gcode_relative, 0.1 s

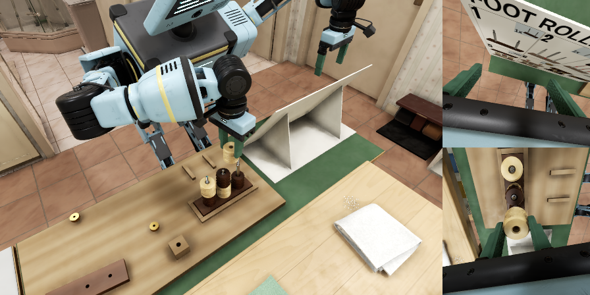R 527 -130 206, 0 0 -100, -100 -9 0, 39. L 483 343 252, 0 0 -100, 0 -100 0, 110. Base. Camera 900 -457 702, -56 44 -71, 64 77 -2

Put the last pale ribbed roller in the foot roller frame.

T1 G91 G1 X1.4 Y7.2 Z-2.0 A0.0 B0.0 C0.0 S0.0
